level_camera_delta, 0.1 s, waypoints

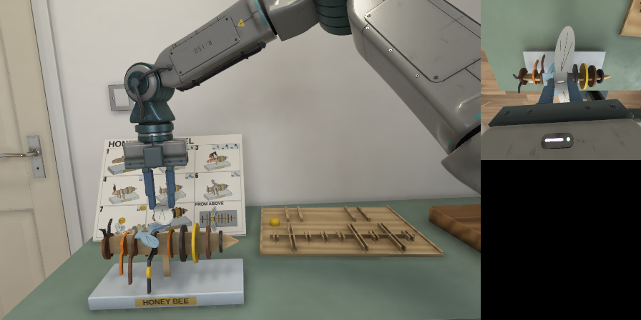R -160 180 555, 0 100 0, 100 0 9, 25. Base. Camera 355, -1 18 98, 100 4 0

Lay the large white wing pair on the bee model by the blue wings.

R468517481500510501490 B500500500
